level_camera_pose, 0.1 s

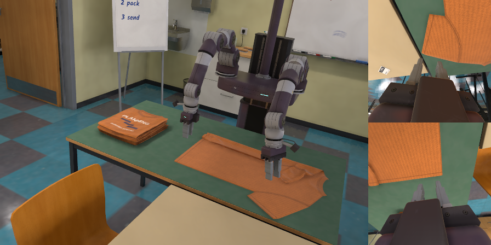R 84 675 1379, 1 100 2, -46 2 -89, 32. L 424 670 1061, 13 97 -21, 83 1 56, 36. Base. Camera 820, 4 41 91, 99 -10 0
R521669595501600502454502411032 L606667515513597479583501556036 B500500500

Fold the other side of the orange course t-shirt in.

R518669589501600501454501411032 L605667512512597478586501551036
